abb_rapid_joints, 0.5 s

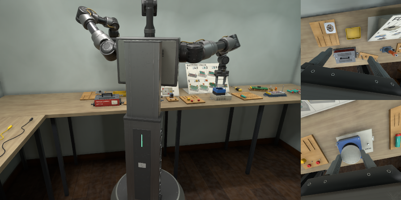R joints 103 46 -126 65 -69 19 -90, 579 -520 935, 0 0 -100, 34 -94 0, 59. L joints -35 135 42 114 -71 31 149, 456 378 1139, 0 0 -100, 0 -100 0, 110. Torso joints 758. Base. Camera -1105 -223 1356, 93 17 -34, 19 -98 0
T_ROB_R: MoveAbsJ [102.6,46.1,-126.3,65.1,-68.6,19.1,-89.9], vmax, fine, tool0;
T_ROB_R: g_MoveTo 58.5;
T_ROB_L: MoveAbsJ [-34.9,135.5,41.7,114.2,-70.9,31.0,148.7], vmax, fine, tool0;
T_ROB_L: g_MoveTo 110.0;
Set_torso [757.7];
Set_base [0.0,0.0,0.0];

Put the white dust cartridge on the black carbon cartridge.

T_ROB_R: MoveAbsJ [101.1,45.7,-126.2,63.9,-67.5,19.6,-90.2], vmax, fine, tool0;
T_ROB_R: g_MoveTo 52.6;
